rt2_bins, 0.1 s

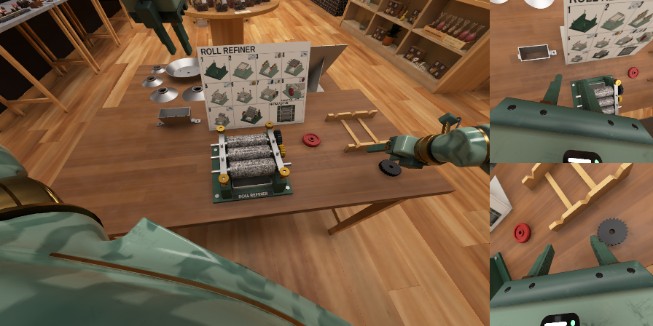R 624 -244 912, 51 25 -82, 16 -97 -20, 70. L 521 372 1148, 34 0 -94, 17 -98 6, 35. Base. Camera 150 29 1319, 53 23 -82, 40 -92 0

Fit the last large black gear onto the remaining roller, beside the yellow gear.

0 132 112 125 120 115 133 93 128 128 128 128 128 128 173 128 128 128
